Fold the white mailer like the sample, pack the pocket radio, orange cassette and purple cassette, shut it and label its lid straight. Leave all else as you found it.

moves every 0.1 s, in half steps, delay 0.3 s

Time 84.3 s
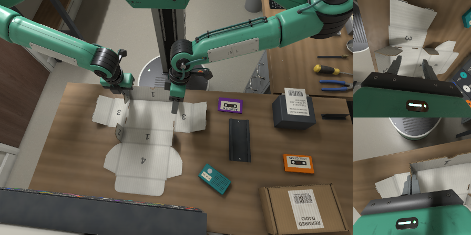C567 R438674353501599515600500490002e356585375 L489662333484596476491474404058e587588359

R498508488538500497500
R498508488538500497500
R498510490538500497500 L500502502
R498510492538500497500 L500516502
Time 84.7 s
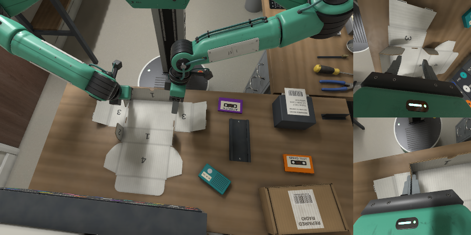C567 R437675350504591542600500490002e360590372 L489662333484596476491474404058e587588359

R498510492534500497500 L500530502
R498508496522500497500 L500532502
L500524502
L500516502
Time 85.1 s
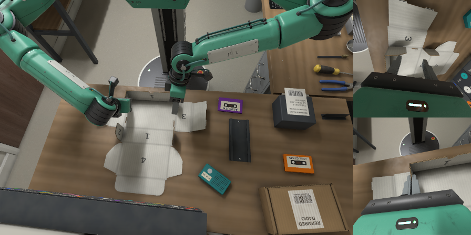C567 R437677347507576565600500490002e368599368 L489666333484596476491474404058e587590359

L500510502
L500510502
hold
hold
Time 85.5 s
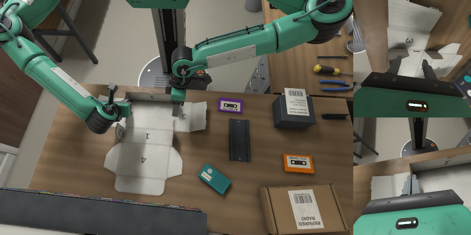C567 R437677347507573568599500490002e369600367 L489669333483596476491474404057e587592359

R500502504498500502538
hold
hold
hold
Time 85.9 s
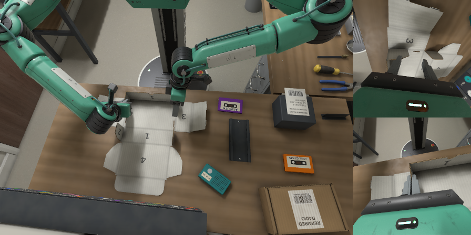C567 R437677347507573568599500490012e369601367 L489669333483596476491474404057e587592359

hold
hold
R496498484498500500500
R493500454496500500500
R492500428494500500500e546500479
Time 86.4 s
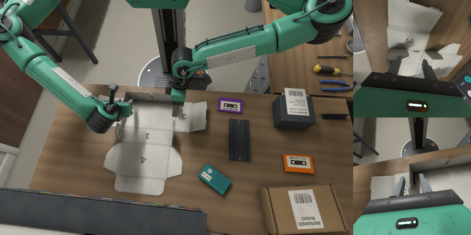C567 R437678347507573568599500490040e369601367 L489669333483596476491474404057e587592359

R492502412494498500500
R490500406492500502500
R490502408492500502500
R490500416492500500500
